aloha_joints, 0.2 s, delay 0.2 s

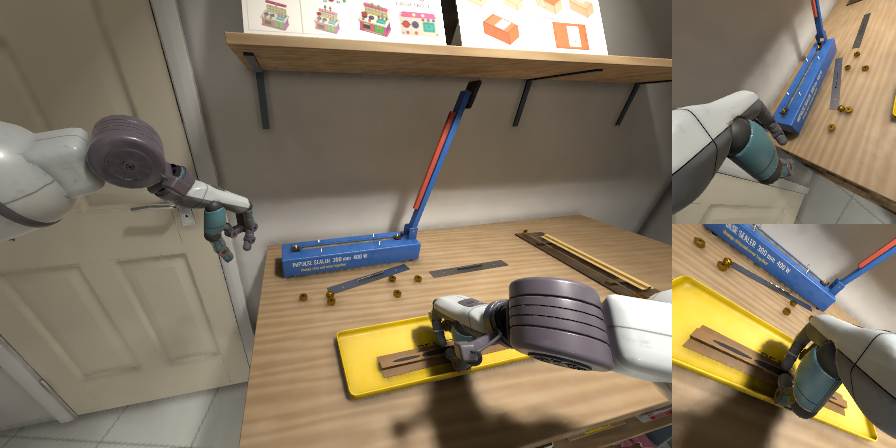R joints 130 58 -101 136 50 -68 67, 614 -128 13, 3 -4 -100, 94 34 2, 1, tips 24 42 134, 28 71 136, 9 56 78. L joints -22 99 73 127 84 -67 33, 627 341 180, 0 -1 -100, -96 27 0, 14, tips 21 -34 153, 23 -83 154, 8 -54 93. Torso joints 288. Base. Head 14 26. Camera 265 22 449, 87 22 -44, 24 -97 0
[-0.377, 1.721, 1.269, 2.211, 1.465, -1.170, 0.568, 0.12, 0.021, -0.034, 0.153, 0.023, -0.083, 0.154, 0.008, -0.054, 0.093, 2.261, 1.017, -1.757, 2.377, 0.873, -1.180, 1.162, 0.01, 0.024, 0.042, 0.134, 0.028, 0.071, 0.136, 0.009, 0.056, 0.078, 0.288, 0.000, 0.000, 0.000, 0.243, 0.453]

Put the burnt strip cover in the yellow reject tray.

[-0.376, 1.722, 1.269, 2.211, 1.465, -1.170, 0.569, 0.12, 0.022, -0.035, 0.153, 0.023, -0.083, 0.154, 0.008, -0.054, 0.093, 2.260, 1.019, -1.758, 2.378, 0.869, -1.179, 1.163, 0.06, 0.024, 0.036, 0.133, 0.028, 0.075, 0.136, 0.009, 0.056, 0.078, 0.288, 0.000, 0.000, 0.000, 0.243, 0.454]
